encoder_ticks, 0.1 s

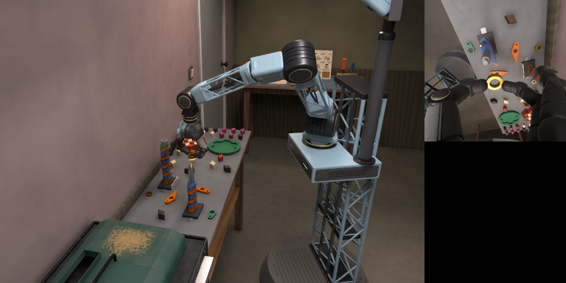R joints -57 44 -71 108 42 61 8, 670 52 274, 1 -10 -100, 79 -61 7, 26, tips 0 -27 158, 30 95 177, 0 23 160, -30 95 176. Torso joints 556. Base. Camera 708 1483 1017, -8 -90 -43, -99 10 -2
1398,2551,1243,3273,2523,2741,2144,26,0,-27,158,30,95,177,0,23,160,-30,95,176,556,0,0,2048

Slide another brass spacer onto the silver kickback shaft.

1378,2554,1250,3258,2527,2747,2148,11,0,-17,154,30,95,177,0,7,153,-30,94,177,556,0,0,2048
